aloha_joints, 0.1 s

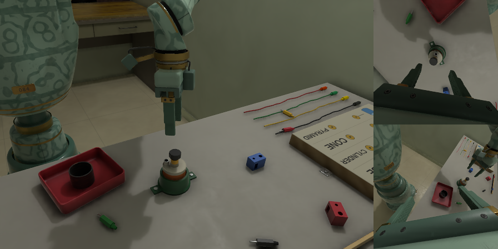R joints 68 36 -42 103 -106 108 -110, 435 -84 294, -19 72 -66, 72 56 41, 110. L joints 101 41 -101 82 -116 88 -115, 581 260 164, 16 -3 -99, -76 64 -14, 66. Torso joints 366. Base. Camera 1016 7 484, -70 46 -54, 52 85 5
[1.756, 0.722, -1.770, 1.426, -2.021, 1.543, -2.009, 0.60, 1.184, 0.635, -0.740, 1.790, -1.846, 1.880, -1.916, 1.00, 0.366, 0.000, 0.000, 0.000]

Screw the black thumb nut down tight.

[1.753, 0.843, -1.732, 1.628, -2.109, 1.461, -1.773, 0.64, 1.184, 0.635, -0.741, 1.791, -1.847, 1.880, -1.915, 1.00, 0.366, 0.000, 0.000, 0.000]
